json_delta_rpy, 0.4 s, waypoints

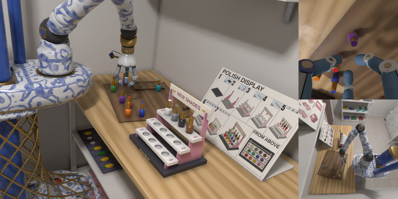R 371 -51 127, 0 0 -100, 100 -1 0, 26, tips 0 -21 147, 18 11 146, -18 11 146. Base. Camera -201 -1143 626, 50 76 -42, 86 -51 10

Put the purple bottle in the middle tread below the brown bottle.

{"arm": {"position": {"x": -0.8, "y": 25.1, "z": -24.9}, "rotation": {"roll": 0.4, "pitch": 0.4, "yaw": 0.0}, "thumb": {"thumb_x": 0.0, "thumb_y": 0.5, "thumb_z": 0.1}, "index": {"index_x": -0.4, "index_y": -0.3, "index_z": 0.3}, "middle": {"middle_x": 0.4, "middle_y": 0.1, "middle_z": 0.3}}}
